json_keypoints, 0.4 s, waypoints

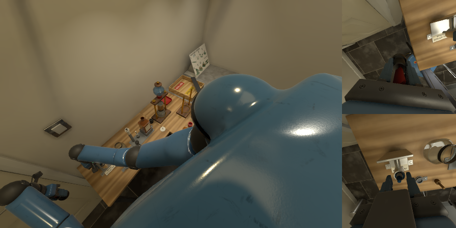R 557 100 123, 0 0 -100, 9 -100 0, 40. L 536 308 178, -1 0 -100, -44 -90 0, 33. Base. Camera 80 -56 914, 40 -46 -79, -75 -66 0
{"right": {"points": [556.8, 99.8, 243.4, 554.2, 129.4, 123.4, 559.8, 70.0, 123.4]}, "left": {"points": [536.5, 307.6, 298.4, 524.3, 284.0, 178.4, 547.3, 331.4, 178.4]}, "base": [0.0, 0.0, 0.000]}

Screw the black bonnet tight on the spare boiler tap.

{"right": {"points": [522.7, 50.7, 277.9, 527.7, 83.4, 158.8, 536.6, 24.3, 157.9]}, "left": {"points": [537.4, 291.2, 298.5, 528.6, 272.5, 178.6, 546.1, 308.5, 178.4]}, "base": [-0.3, 0.1, 0.000]}
